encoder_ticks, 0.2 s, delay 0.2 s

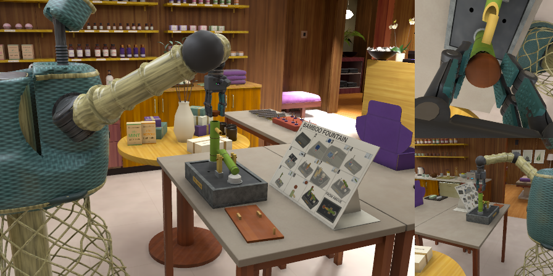R joints 128 45 68 117 117 85 -22, 612 -147 302, -1 0 -100, -100 5 1, 41. Torso joints 633. Base. Camera -35 -1578 606, 38 89 -26, 92 -39 0
3509,2564,2823,3380,3377,3014,1799,41,633,0,0,2048

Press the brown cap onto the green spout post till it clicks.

3508,2565,2820,3382,3374,3010,1805,23,633,0,0,2048
